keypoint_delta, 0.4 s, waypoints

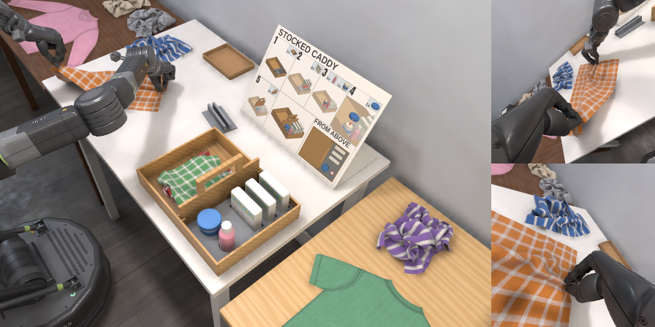R -285 939 1158, 0 100 2, 28 -2 96, 0, tips 15 38 125, 24 49 125, 6 50 125, -10 41 57, -22 41 52. L -581 803 1107, 0 100 0, -78 0 -63, 0, tips 13 -43 124, 22 -42 123, 6 -51 127, -10 -43 56, -22 -42 51. Base. Camera 1805, 1 76 65, 100 -1 0

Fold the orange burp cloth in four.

R503487491500501498501501497t505538479i494482491m499483490r500502498l500500499 L505505497496499497503499502t507464479i495512494m498522486r500500500l500500500 B500500500
